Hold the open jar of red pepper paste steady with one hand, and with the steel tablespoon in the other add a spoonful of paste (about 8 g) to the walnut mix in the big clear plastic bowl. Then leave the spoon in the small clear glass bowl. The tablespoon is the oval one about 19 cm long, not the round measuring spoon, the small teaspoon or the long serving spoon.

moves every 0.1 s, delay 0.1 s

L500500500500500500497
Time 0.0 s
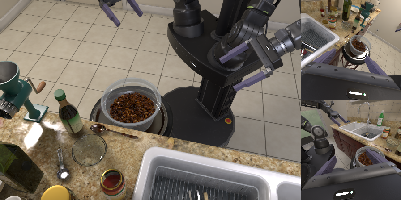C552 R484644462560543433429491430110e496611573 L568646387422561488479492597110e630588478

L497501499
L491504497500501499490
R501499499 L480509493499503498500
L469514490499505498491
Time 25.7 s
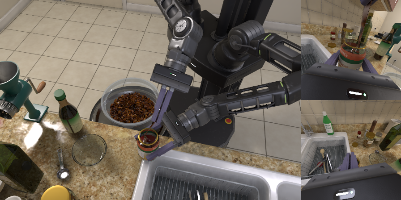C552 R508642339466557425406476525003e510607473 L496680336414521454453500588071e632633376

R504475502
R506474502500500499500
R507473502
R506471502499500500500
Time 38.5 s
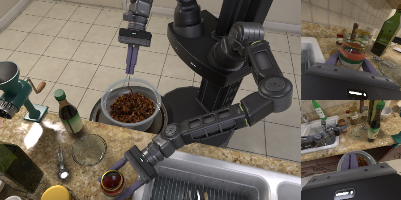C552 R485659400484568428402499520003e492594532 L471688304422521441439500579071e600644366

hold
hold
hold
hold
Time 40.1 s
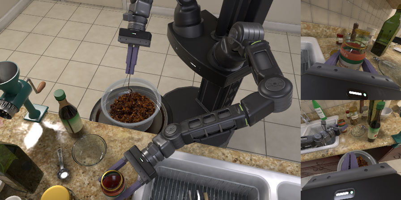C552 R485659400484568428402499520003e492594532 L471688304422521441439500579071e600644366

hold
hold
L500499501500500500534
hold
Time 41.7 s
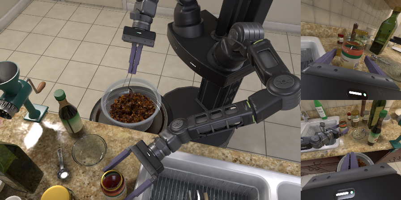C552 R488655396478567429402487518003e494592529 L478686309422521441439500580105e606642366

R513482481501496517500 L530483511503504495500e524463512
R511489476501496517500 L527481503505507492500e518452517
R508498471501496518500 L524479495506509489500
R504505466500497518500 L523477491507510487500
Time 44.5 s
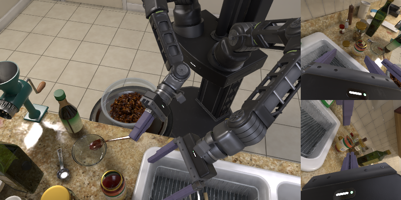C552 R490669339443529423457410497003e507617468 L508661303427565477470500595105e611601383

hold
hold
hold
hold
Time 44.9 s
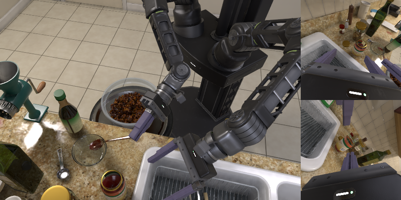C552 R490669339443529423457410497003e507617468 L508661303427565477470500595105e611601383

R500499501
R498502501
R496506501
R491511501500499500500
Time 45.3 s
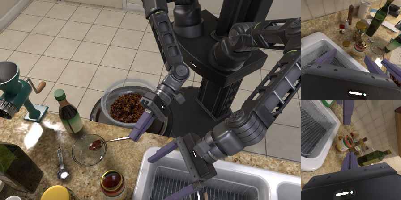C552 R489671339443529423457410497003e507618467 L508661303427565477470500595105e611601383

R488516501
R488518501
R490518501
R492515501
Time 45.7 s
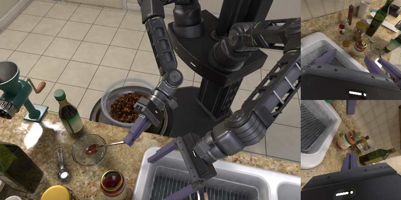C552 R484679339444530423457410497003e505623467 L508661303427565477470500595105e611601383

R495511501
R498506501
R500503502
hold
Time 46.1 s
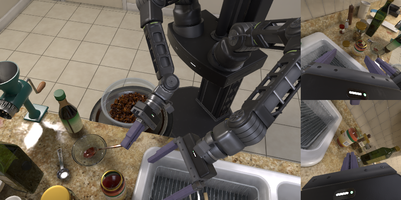C552 R482683339444530423457410497003e504625466 L508661303427565477470500595105e611601383

hold
hold
hold
hold
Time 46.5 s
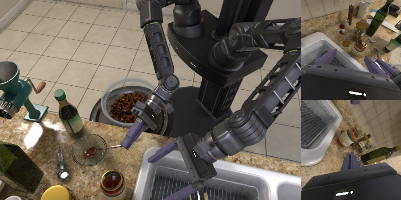C552 R482683339444530423457410497003e504625466 L508661303427565477470500595105e611601383

hold
hold
hold
hold
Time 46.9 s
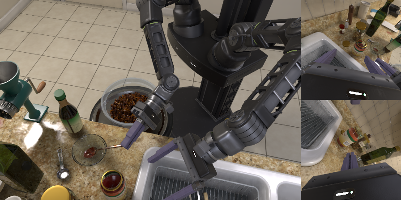C552 R482683339444530423457410497003e504625466 L508661303427565477470500595105e611601383

R501498501500500501527
hold
R500499502500500500500
R500499502
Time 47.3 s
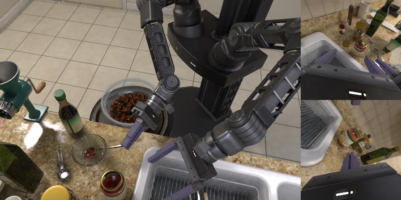C552 R482683339444530423457410497007e504625466 L508661303427565477470500595105e611601383

hold
hold
hold
hold
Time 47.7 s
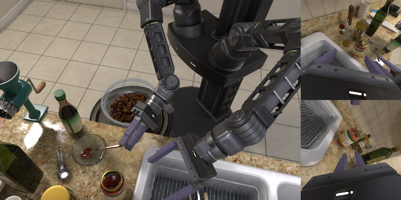C552 R482683339444530423457410497030e504625466 L508661303427565477470500595105e611601383

hold
R503497503
R507495505
R514492509
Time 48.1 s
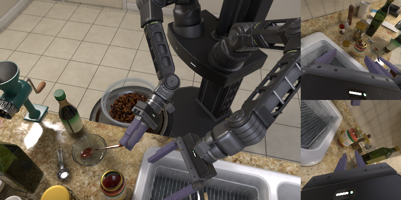C552 R483682339444530423457410497030e504625466 L508661303427565477470500595105e611601383

R519488514500500500508
R521482519
R521478524500500500522
R520473529e497475518
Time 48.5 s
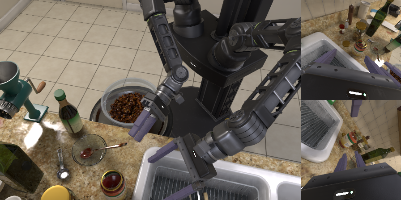C552 R493675347444529422457410496037e504616471 L508661303427565477470499595105e611601383

R517468533500501500529e497473522
R515467534
R514469532500501500515
R510477525
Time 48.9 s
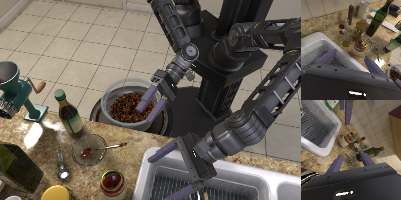C552 R500662361444529422457410497070e504603481 L508661303427564477470499595105e611602383

R506485516
R502492508
hold
hold
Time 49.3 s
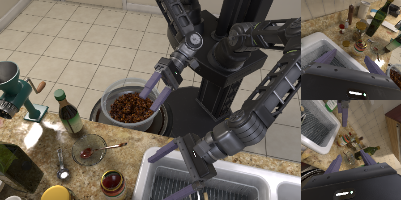C552 R501658365444529423457410497070e504600485 L508661303427565477470500595105e611602383

hold
hold
hold
hold
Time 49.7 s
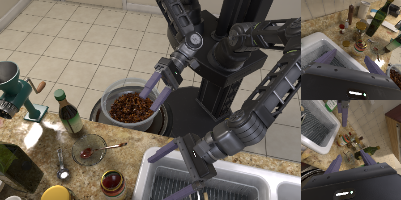C552 R501658365444529423457410497070e504600484 L508661303427565477470500595105e611602383

hold
hold
hold
hold
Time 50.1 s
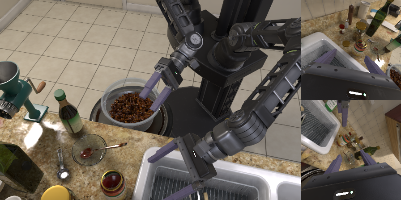C552 R501658365444529423457410497070e504600484 L508661303427565477470500595105e611602383

hold
hold
hold
hold
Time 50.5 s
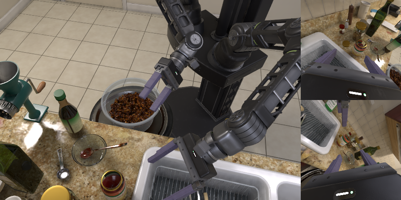C552 R501658365444529423457410497070e504600484 L508661303427565477470500595105e611602383

hold
hold
hold
hold
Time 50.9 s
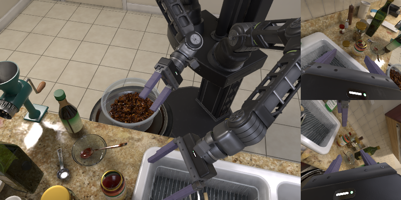C552 R501658365444529423457410497070e504600484 L508661303427565477470500595105e611602383

hold
hold
hold
hold
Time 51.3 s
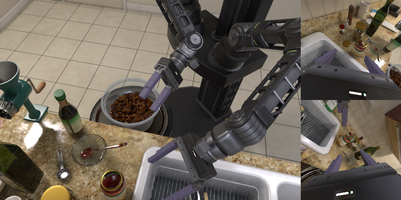C552 R501658365444529423457410497070e504600484 L508661303427565477470500595105e611602383

hold
hold
hold
hold
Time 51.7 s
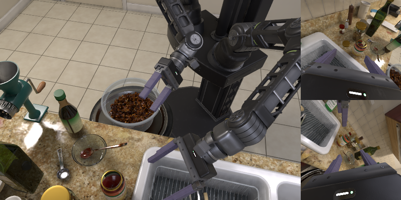C552 R501658365444529423457410497070e504600484 L508661303427565477470500595105e611602383

done
